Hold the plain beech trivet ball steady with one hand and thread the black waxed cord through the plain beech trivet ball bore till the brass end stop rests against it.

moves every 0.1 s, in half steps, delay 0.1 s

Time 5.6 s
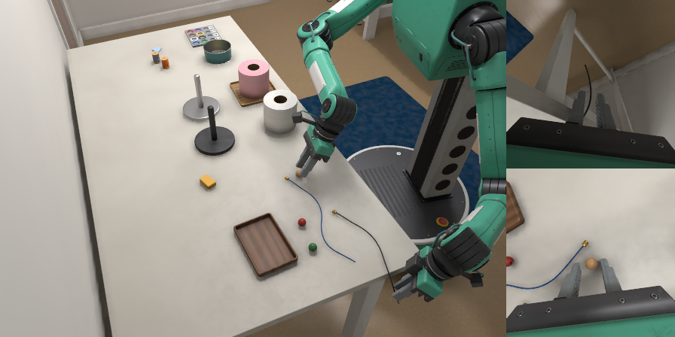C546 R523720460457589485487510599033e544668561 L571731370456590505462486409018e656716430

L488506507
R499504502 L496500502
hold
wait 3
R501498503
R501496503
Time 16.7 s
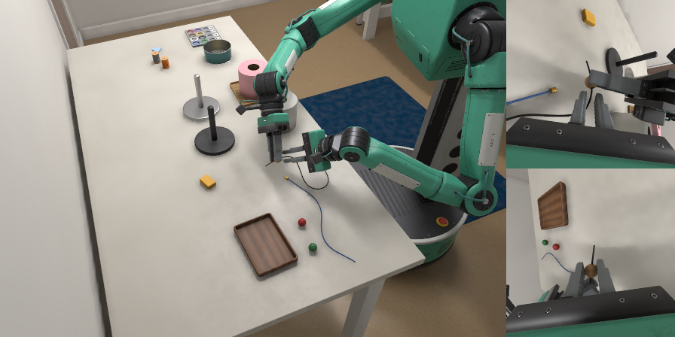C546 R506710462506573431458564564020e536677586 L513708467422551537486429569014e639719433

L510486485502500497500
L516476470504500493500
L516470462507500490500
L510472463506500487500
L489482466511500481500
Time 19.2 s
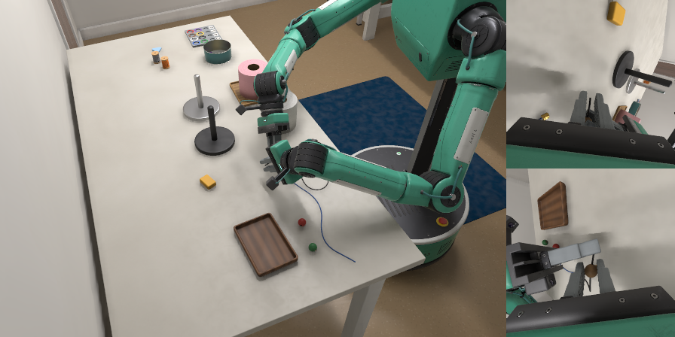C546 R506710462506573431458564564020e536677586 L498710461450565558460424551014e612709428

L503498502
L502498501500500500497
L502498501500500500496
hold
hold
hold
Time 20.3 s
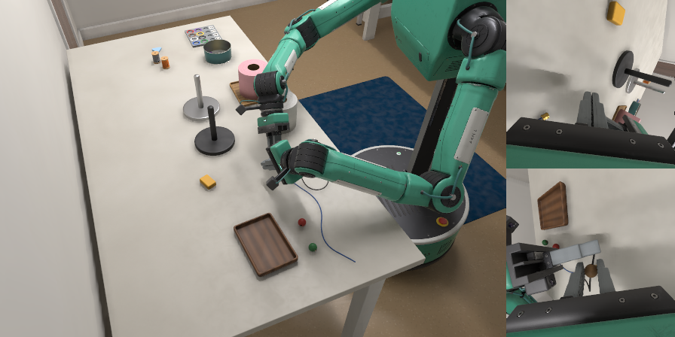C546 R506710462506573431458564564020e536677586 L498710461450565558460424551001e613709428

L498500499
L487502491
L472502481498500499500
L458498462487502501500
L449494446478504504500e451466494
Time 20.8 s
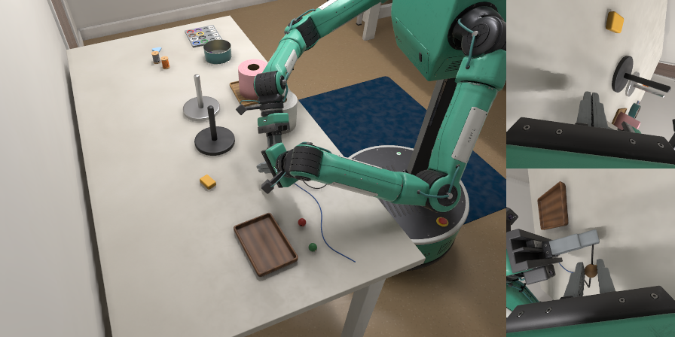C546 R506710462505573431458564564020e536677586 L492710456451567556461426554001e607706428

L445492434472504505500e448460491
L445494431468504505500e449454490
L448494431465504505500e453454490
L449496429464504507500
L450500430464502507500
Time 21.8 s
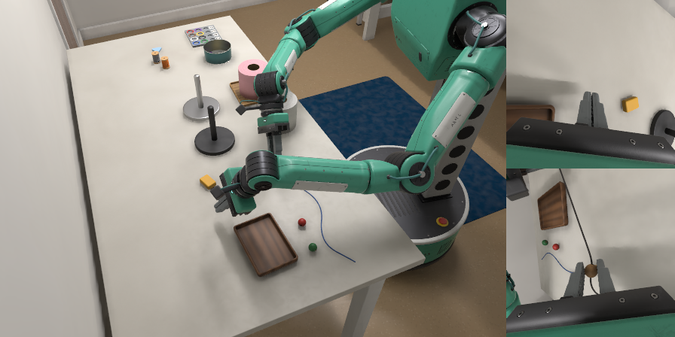C546 R506710462505573431458564564020e536677586 L463710419445583513472467590001e584683426

L452502436465504505500
L454500440469502506500
L464500457481502504500
L477500473
L489498488
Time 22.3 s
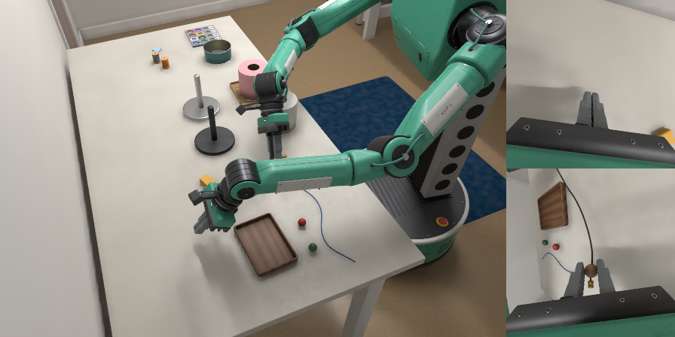C546 R506710462506573431458564564020e536677586 L452711405443582498476486596001e574674430

L498498499
hold
hold
hold
hold
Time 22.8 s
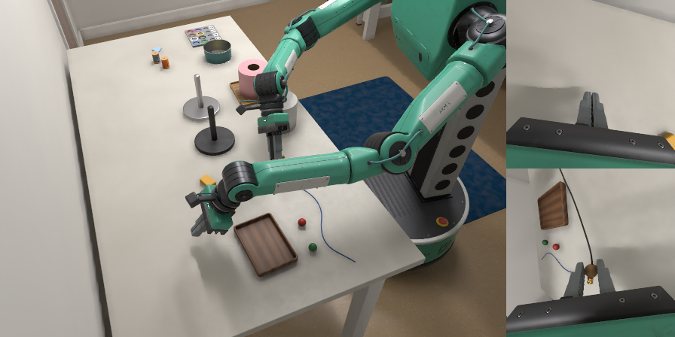C546 R506710462506573431458564564020e536677586 L451711404443582497476486596001e573673430

hold
L502496504
hold
hold
hold
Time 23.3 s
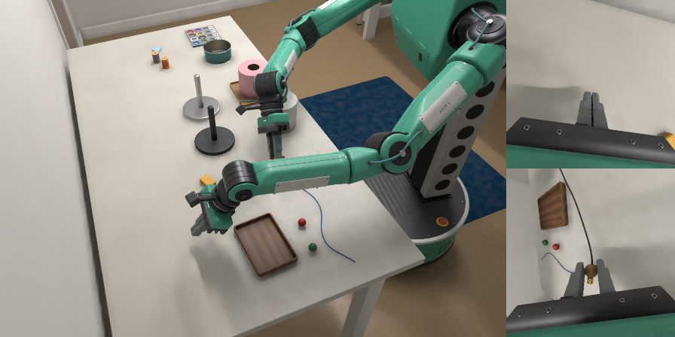C546 R506710462506573431458564564020e536677586 L451711405443582497476486596001e573673430

hold
R510502509508496510500 L502496518496500502500
R519504518517490518500 L501496534493500503500
R522504522522488522500 L501496542492500502500
R519506522522488522500 L499498540492500502500
R520510523522488522500 L498500542492502502500e500520514
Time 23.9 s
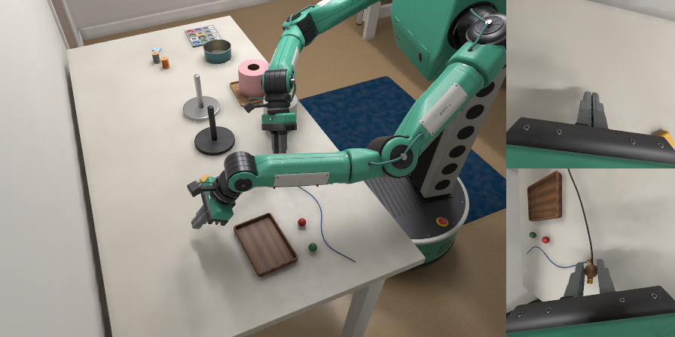C546 R510711465499582442444547568020e534672587 L451710412442581493476491597001e575677430

R522512522522488522500 L498504542492502502500e499520516
R520514521520488523500 L498506542492500502500
R520514521520488523500 L499504540492500502500
R520516521522488522500 L499508540492502502500
R518520520520490521500 L499510538492502502500
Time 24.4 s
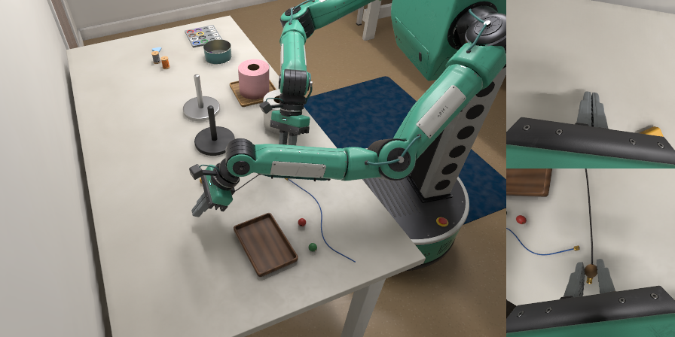C546 R515716471487590458429521567020e532667586 L450712423440579487477498597001e576682433

R513524513513494513500 L499518523
R506526506 L500524510
R503522502 L502522501
R503518502 L502516501
L502508501
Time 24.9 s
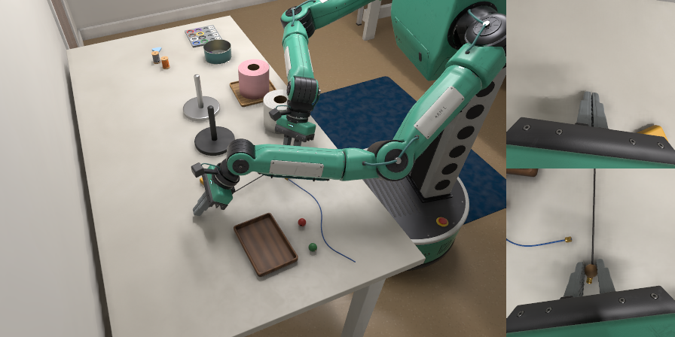C546 R516722472482591463426513566020e532667585 L450718426440579486477500597001e576684435

hold
R502500501
hold
hold
R502500501500500500525
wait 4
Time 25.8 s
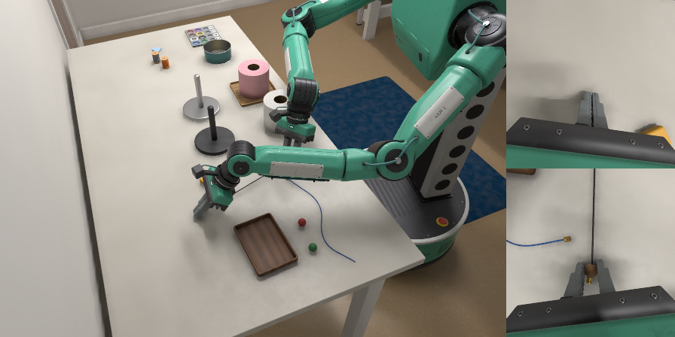C546 R516722472482591463426513566024e532668585 L450718425440579486477500597001e576684435

hold
hold
hold
R501488506 L501498503
R502468508 L498498499
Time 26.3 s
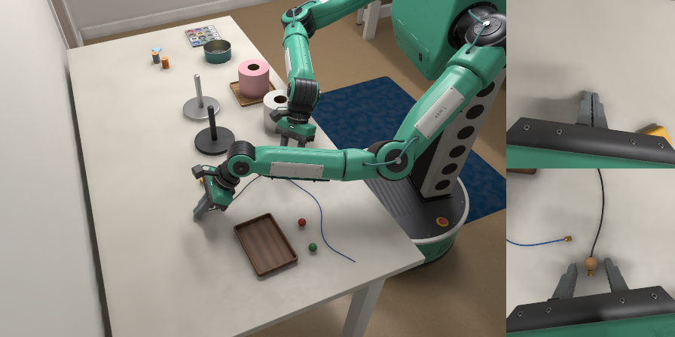C546 R517722472483591463426513566045e532667585 L450718425440579486477500597001e576684435

R506444509e492482504 L497496498
R508428513 L498496499
R507418514 L498498499
R506410516 L497498498
R508430513
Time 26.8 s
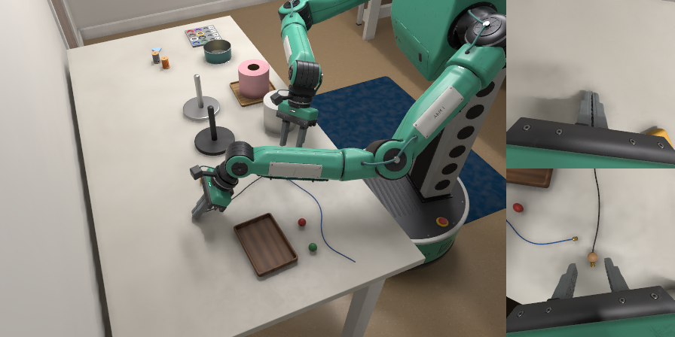C546 R518705475482591463426513566045e529658588 L449718424440579486477500597001e575683435

R504466508
R502492504 L501498503
hold
hold
L503498502500500500529
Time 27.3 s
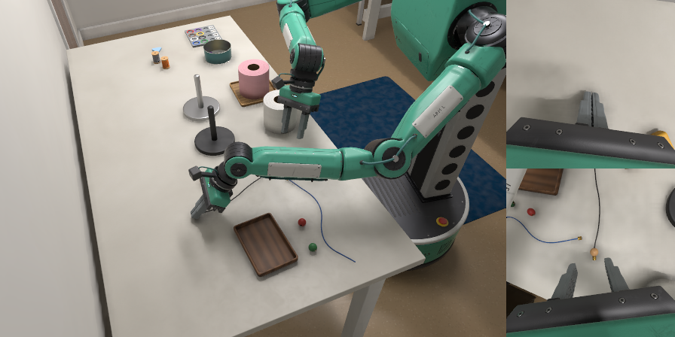C546 R518698476483591463426513566045e528656588 L448718424440579486477500597001e575683436

hold
L502498501
hold
L501494503
L505478503
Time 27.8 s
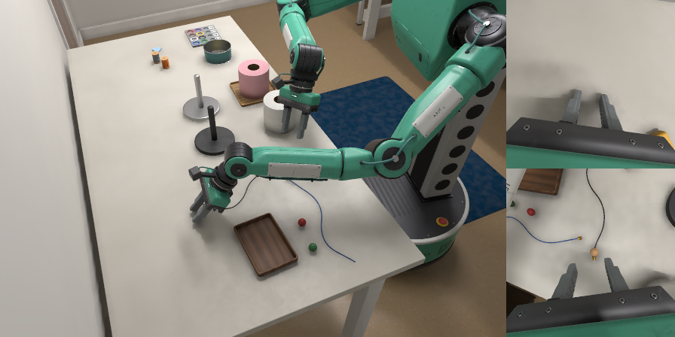C546 R518698476483591463426513566045e528656589 L448718424440579486477500597030e575683436

L511458505
L517438504
L521426505
L522418507
L522418507
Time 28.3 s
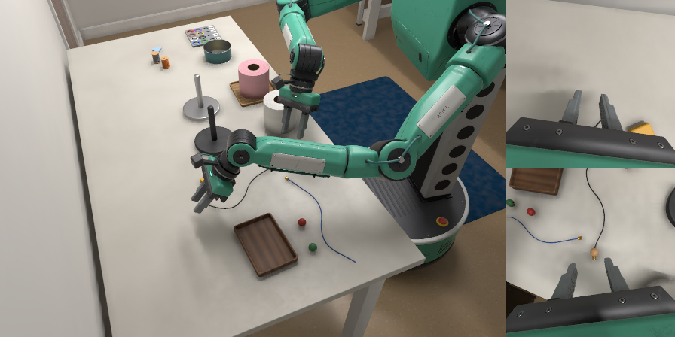C546 R518698476483591463426513566045e528656589 L452705425440579486477500597030e577680430

L515444506
hold
L501498503
hold
hold
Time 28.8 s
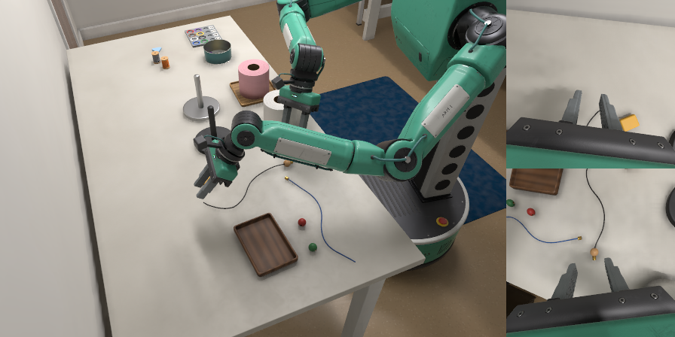C546 R518698476483591463426513566045e528656589 L454696426440579486477500597030e577678428

hold
hold
hold
hold
hold
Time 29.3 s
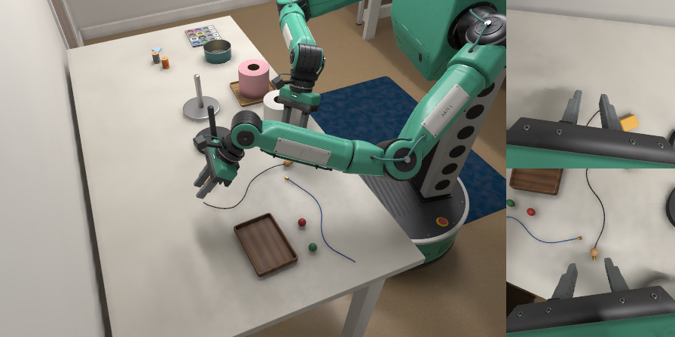C546 R518698476483591463426513566045e528656589 L454696426440579486477500597030e577678428

hold
hold
hold
hold
hold
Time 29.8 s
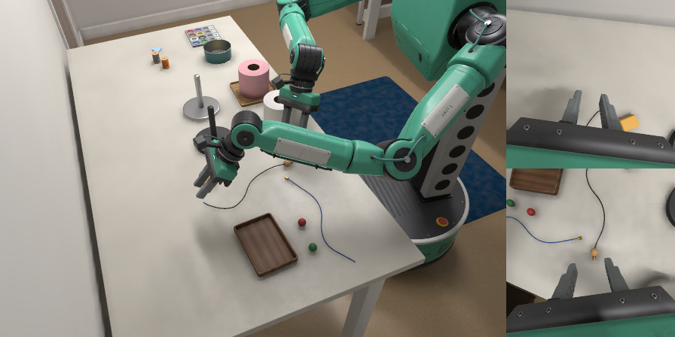C546 R518698476483591463426513566045e528656589 L454696426440579486477500597030e577678428

done
